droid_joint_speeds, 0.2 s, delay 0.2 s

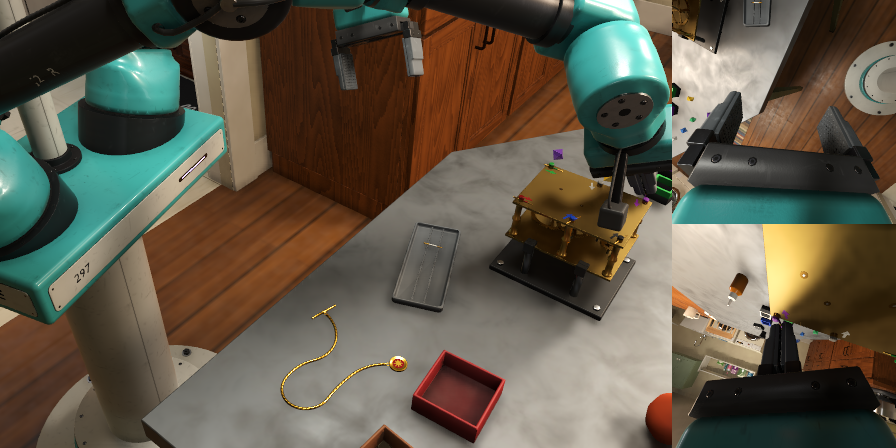R joints -23 62 55 1 40 -77, 833 91 123, 36 47 -81, -92 0 -40, 1. L joints -13 13 135 3 10 94, 469 172 142, 36 -40 -84, -92 -4 -38, 94. Camera 738 -626 564, -30 71 -64, 92 39 1

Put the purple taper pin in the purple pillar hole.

[0.01, 0.00, 0.00, 0.01, 0.00, -0.02, 0.89, 0.00, 0.00, 0.00, 0.00, 0.00, 0.00, 0.00]
